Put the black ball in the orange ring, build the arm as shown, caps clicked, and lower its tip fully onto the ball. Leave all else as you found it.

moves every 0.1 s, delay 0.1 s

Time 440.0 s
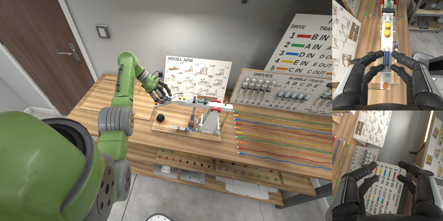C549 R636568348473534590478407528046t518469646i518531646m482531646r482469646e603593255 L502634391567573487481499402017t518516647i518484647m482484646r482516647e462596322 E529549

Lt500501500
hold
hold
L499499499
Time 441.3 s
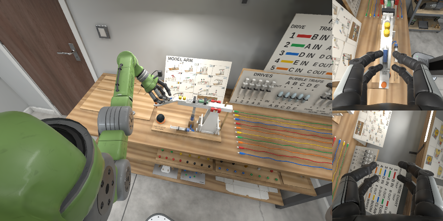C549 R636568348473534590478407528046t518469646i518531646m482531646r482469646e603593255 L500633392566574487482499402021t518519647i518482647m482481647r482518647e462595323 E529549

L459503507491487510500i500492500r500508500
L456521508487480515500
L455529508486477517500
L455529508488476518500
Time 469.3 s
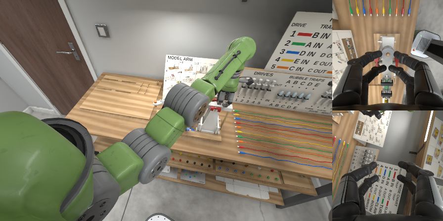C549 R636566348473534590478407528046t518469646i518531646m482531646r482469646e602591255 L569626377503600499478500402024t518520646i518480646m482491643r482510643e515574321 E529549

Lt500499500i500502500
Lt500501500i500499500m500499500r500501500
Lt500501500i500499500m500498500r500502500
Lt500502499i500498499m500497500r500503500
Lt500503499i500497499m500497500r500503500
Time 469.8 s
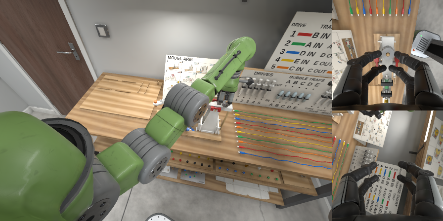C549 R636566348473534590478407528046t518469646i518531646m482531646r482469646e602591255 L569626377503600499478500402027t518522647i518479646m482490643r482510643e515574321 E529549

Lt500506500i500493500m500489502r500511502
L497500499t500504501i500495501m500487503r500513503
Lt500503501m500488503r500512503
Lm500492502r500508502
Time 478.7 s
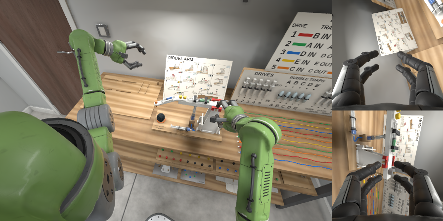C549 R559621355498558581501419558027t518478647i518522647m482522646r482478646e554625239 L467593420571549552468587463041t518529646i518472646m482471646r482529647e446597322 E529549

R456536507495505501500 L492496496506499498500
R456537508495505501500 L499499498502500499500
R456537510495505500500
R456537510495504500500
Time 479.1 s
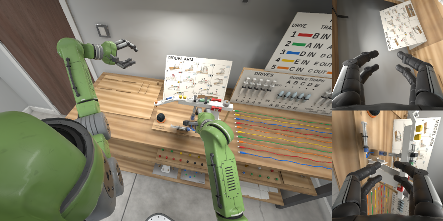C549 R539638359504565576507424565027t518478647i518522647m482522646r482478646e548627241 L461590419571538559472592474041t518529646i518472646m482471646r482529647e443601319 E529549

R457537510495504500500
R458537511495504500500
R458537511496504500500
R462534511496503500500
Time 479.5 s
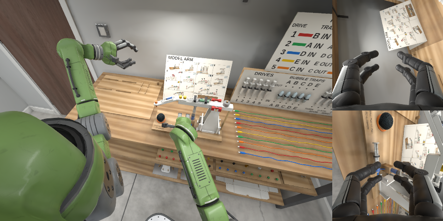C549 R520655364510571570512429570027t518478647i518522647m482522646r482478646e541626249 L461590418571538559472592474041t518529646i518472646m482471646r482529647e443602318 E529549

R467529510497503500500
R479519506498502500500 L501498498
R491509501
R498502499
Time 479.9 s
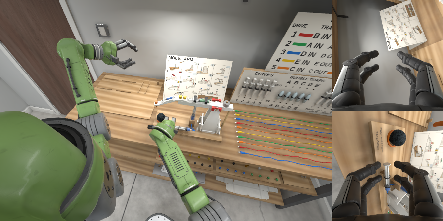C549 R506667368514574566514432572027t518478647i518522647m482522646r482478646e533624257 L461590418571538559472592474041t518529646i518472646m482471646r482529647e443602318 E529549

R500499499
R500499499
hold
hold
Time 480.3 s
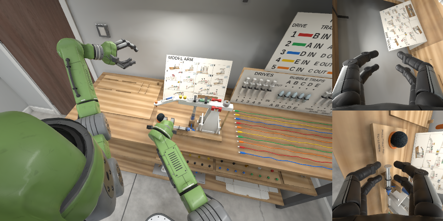C549 R505668368514574566515433573027t518478647i518522647m482522646r482478646e532624258 L461589418571538559472592474041t518529646i518472646m482471646r482529647e443602318 E529549

hold
hold
hold
R501498498 L502498497
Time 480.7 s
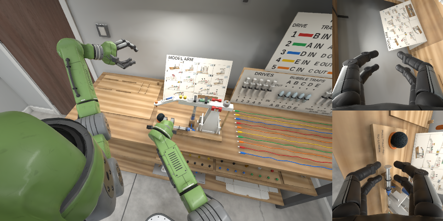C549 R505668368514574566515433573027t518478647i518522647m482522646r482478646e532624258 L461590418571538559472592474041t518529646i518472646m482471646r482529647e443601318 E529549

R502498498 L503498497
hold
Le498514507
hold
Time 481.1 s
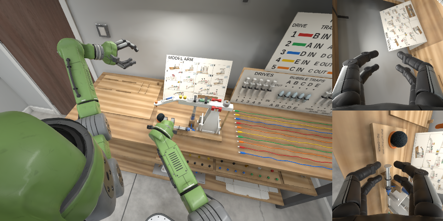C549 R506668368514574566515433573027t518478647i518522647m482522646r482478646e532624258 L462589418571538559472592474041t518529646i518472646m482471646r482529647e443602318 E529549

Le498512506
Le498511505
Le498511505
R501500500
R501508507
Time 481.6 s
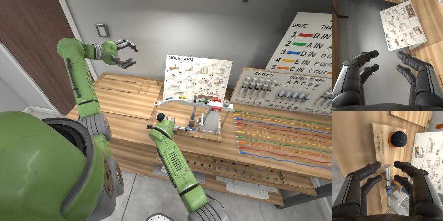C549 R506668368514574566515433573027t518478647i518522647m482522646r482478646e532624258 L462589418571538559472592474041t518529646i518472646m482471646r482529647e443603319 E529549

R502517515
R503519516
R503515513
R502508506500500500500
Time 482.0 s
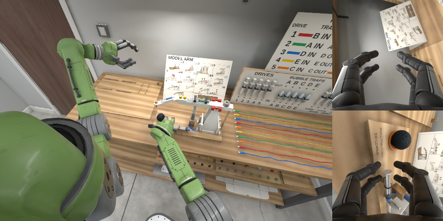C549 R507675374514574566515433573027t518478647i518522647m482522646r482478646e531623263 L462589418571538559472592474041t518529646i518472646m482471646r482529647e443603318 E529549

hold
R501498498
hold
Rt500503500i500497500m500498500r500503500
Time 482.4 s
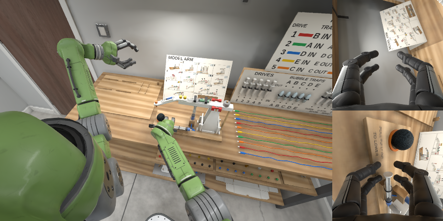C549 R507676376514574566515433573027t518478647i518522647m482522646r482478646e531622264 L462589418571538559472592474041t518529646i518472646m482471646r482529647e443603318 E529549

Rt500508500i500491500m500492500r500508500
Rt500504500i500497500m500497500r500503500
Rt500510497i500485495m500485495r500514495
Rt500502500i500498500m500498500r500502500
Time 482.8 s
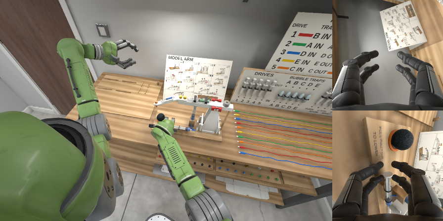C549 R507676376514574566515433573016t518484647i518516647m482517646r482483646e531622264 L462589418571538559472592474041t518529646i518472646m482471646r482529647e443603318 E529549

Rt500504501i500497501m500497501r500503501
Rt500503499i500495499m500495499r500505499
Rt500519491i500473486m500473486r500527486
Rt500529482i500460472m500459472r500540472
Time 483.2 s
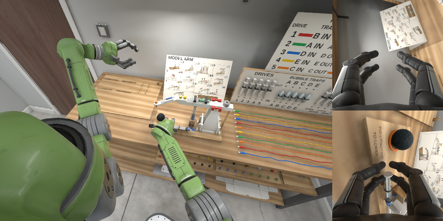C549 R507676376514574566515433573002t518490645i518509645m482512646r482489646e531622264 L462589418571538559472592474041t518529646i518472646m482471646r482529647e443603318 E529549

Rt500522487i500470480m500464477r500535477
Rt500515491i500479487m500472484r500527484
Rt500508495i500488493m500481491r500519491
Rt500500499i500498499m500490497r500510497
Rt500495501i500506502m500498500r500502500
R498499499i500506502
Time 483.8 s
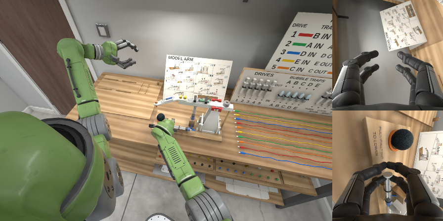C549 R507676376514574566515433573000t518493644i518504643m482511645r482490645e531622264 L462589418571538559472592474041t518529646i518472646m482471646r482529647e443603318 E529549

R495499500
R493499501t500507497i500491495m500486493r500514493
R492499501t500517492i500476487m500473485r500527485 L500499499
R492499500t500524485i500467477m500463474r500538474
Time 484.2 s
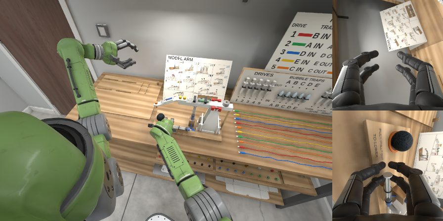C549 R505676376514574565515433573001t518490644i518508644m482511646r482489646e529622265 L461589418571538559472592474041t518529646i518472646m482471646r482529647e443603319 E529549

R492498500t500518489i500474483m500466479r500534479
R492498500500500501500t500512493i500484490m500474486r500526486
R493498500t500504497i500493496m500483492r500517492
R495498499t500497500i500502501m500493497r500507497
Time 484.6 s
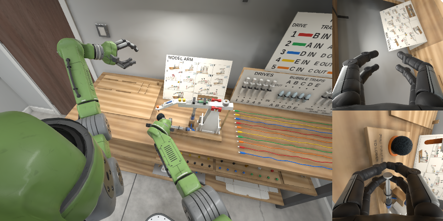C549 R503676377514574565515433573000t518493643i518503642m482510645r482490645e528620266 L461589418571538559472592474041t518529646i518472646m482471646r482529647e443602318 E529549

R497498499t500494502i500508503m500498499r500502499
R497499499m500498499
R497499499t500503500i500497499m500490496r500511496
R497499499t500518491i500476486m500472484r500529484
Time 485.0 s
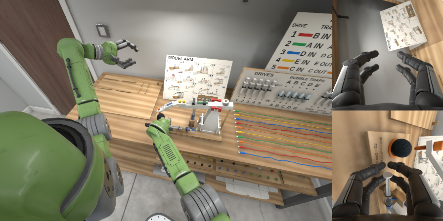C549 R502676377514575565515433573005t518488644i518509644m482511645r482489646e527620267 L461589418571538559472592474041t518529646i518472646m482471646r482529647e443603318 E529549

R497499499t500529482i500462471m500458470r500542469
R497498499t500524484i500468475m500459470r500541470
R497498499t500517489i500477484m500466478r500533478
R496498499t501510494i500485491m500474486r500526486
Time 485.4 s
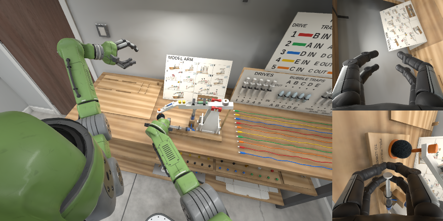C549 R501677377514575565515433573000t518494642i518503641m482510645r482490645e527620267 L461589418571538559472592474041t518529646i518472646m482471646r482529647e443602318 E529549

Rt501503498i500494497m500483492r500517492
R497498499t500497501i500503502m500492497r500508497
Rt500493502i500509504m500498499r500502499
hold
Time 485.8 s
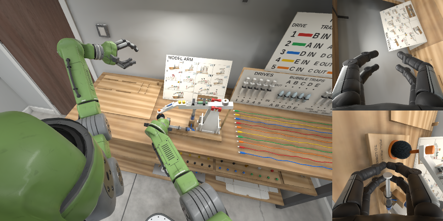C549 R500676377514575565515433573000t518491643i518505642m482511645r482489646e526619268 L461589418571538559472592474041t518529646i518472646m482471646r482529647e443603319 E529549

Rt500502499i500498499m500489496r500511495
Rt500518491i500476485m500471484r500529483
Rt500530482i500461470m500458469r500542469
R500499499500500500500t500525483m500457467r500543466
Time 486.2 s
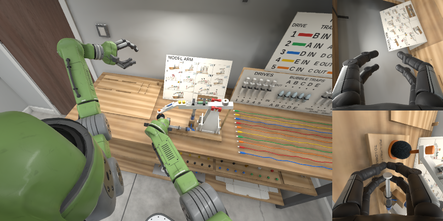C549 R500676377514575565515433573000t518493642i518503641m482510645r482490645e526619268 L461589418571538559472592474041t518529646i518472646m482471646r482529647e443602319 E529549

Rt500523484i500468475r500543467
Rt500522484i500469475
Rt500521484i500470475
Rt500520484
R501499499i500471476
Rt500519485i500473477
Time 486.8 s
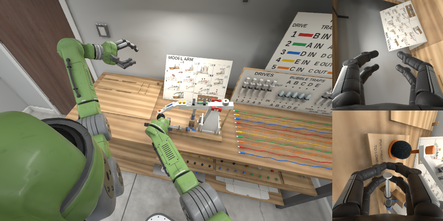C549 R501676377514575565515433573000t518494640i518503640m482509645r482490645e527619268 L461589418571538559472592474041t518529646i518472646m482471646r482529647e443602318 E529549

Rt500519485
Ri500474478
Rt500517487i500475480m500460470r500542469
Rt500507495i500489492m500473483r500529482
Rt500488504i500512505m500497497r500504497
Rt500478507i500527509m500512502r500489501
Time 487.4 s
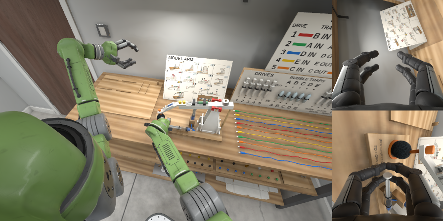C549 R501676377514575565515433573000t518492639i518503638m482509645r482490645e527619268 L462589418571538559472592474041t518529646i518472646m482471646r482529647e443603319 E529549

Rm500514502r500487501
R500499498t500489503i500517505m500514502r500487502
Rt500499501i500504501m500507501r500493501
Rt500502500i500499500m500501500r500499500
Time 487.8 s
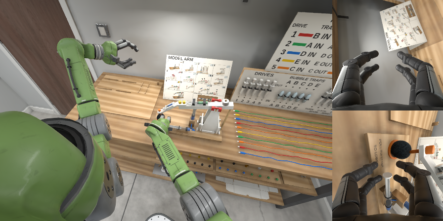C549 R501677377514575565515433573040t518472646i518528647m482523646r482477646e527619268 L462589418571538559472592474041t518529646i518472646m482471646r482529647e443602318 E529549

Rt500503501i500498500
Ri500497500m500498500r500502500
Rt500502500
Rt500502500
R499493494i500498499
R496484486
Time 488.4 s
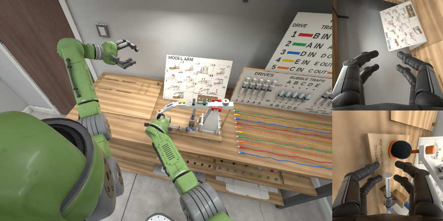C549 R501676377514575565515434573032t518476646i518524647m482522646r482478646e527619267 L462589418571538559472592474041t518529646i518472646m482471646r482529647e443602318 E529549

R492476480t500501500i500499500
R488473477i500499500
R484472477
R481472478t500501500i500499500
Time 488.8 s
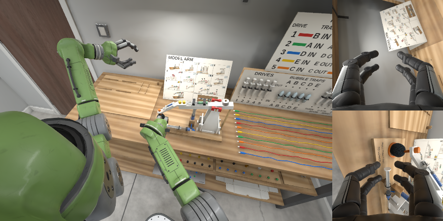C549 R496666369513574565515433573030t518477646i518523647m482522647r482478646e527621262 L462589418571538559472592474041t518529646i518472646m482471646r482529647e443602319 E529549

R483475481
R486480484
R491486489
R495490492
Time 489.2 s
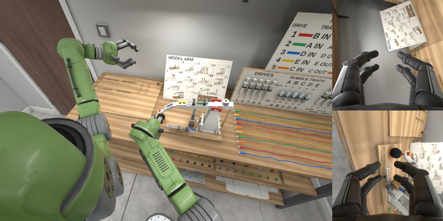C549 R490657361514574565515433573028t518478646i518522647m482522647r482478646e525619257 L462589418571538559472592474041t518529646i518472646m482471646r482529647e443602319 E529549

R498494495
hold
hold
hold
R500499498
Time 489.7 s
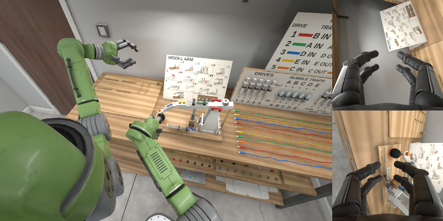C549 R489655360514575565515433573028t518478646i518522647m482522647r482478646e525619257 L462589418571538559472592474041t518529646i518472646m482471646r482529647e443602319 E529549

hold
R499499498
hold
hold
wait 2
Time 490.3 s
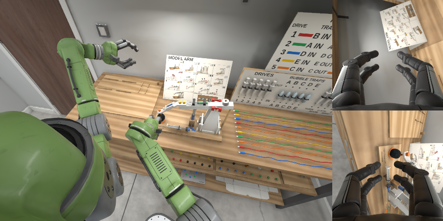C549 R488655360514575565515433573028t518478646i518522647m482522647r482478646e524619257 L462589418571538559472592474041t518529646i518472646m482471646r482529647e443603319 E529549

hold
hold
hold
hold
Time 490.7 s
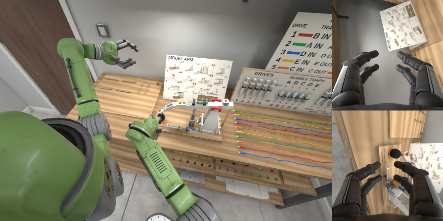C549 R488655360514575565515433573028t518478646i518522647m482522647r482478646e524619257 L462589418571538559472592474041t518529646i518472646m482471646r482529647e443602319 E529549

hold
hold
hold
hold
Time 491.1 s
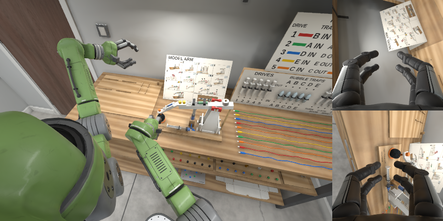C549 R488655360514575565515433573028t518478646i518522647m482522647r482478646e524619257 L462589418571538559472592474041t518529646i518472646m482471646r482529647e443602319 E529549

done
